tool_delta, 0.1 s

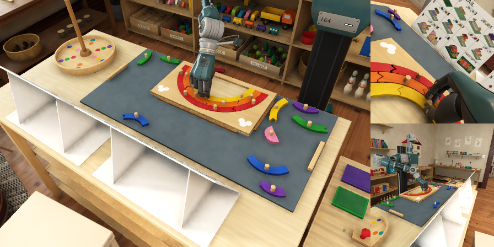R 36 732 838, 2 100 -7, -39 -6 -92, 11, tips 15 33 125, 24 60 127, 6 59 125, -10 41 63, -22 39 57. Base. Camera 780, -4 73 68, 100 6 0

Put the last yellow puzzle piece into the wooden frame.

R501501480500500500511t500495500i500506499m500507500r500500502l500500502 B500500500
